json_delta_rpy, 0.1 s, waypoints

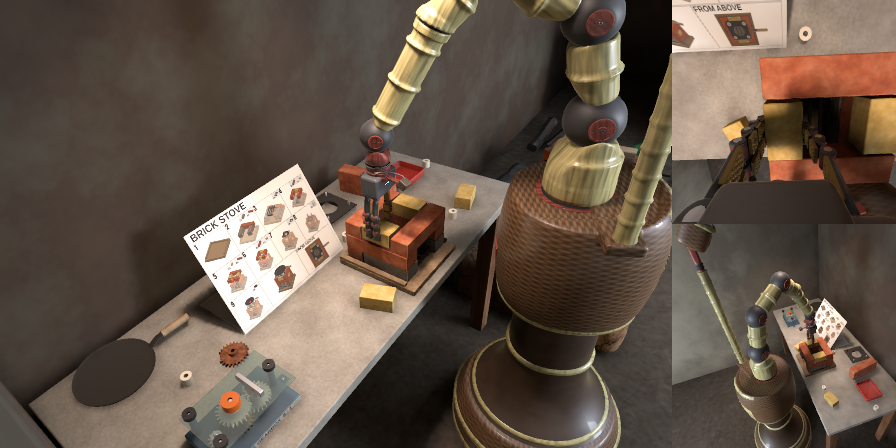R 516 34 158, 0 0 -100, -45 -89 0, 54. Base. Camera 356 1072 949, 21 -78 -59, -98 -20 -9

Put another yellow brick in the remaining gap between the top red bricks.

{"arm": {"position": {"x": -0.2, "y": 0.6, "z": -6.2}, "rotation": {"roll": 0.0, "pitch": -0.2, "yaw": 0.0}, "grip": 0.30}, "base": {"forward": -0.3, "left": -0.7, "turn_left": 0.0}}
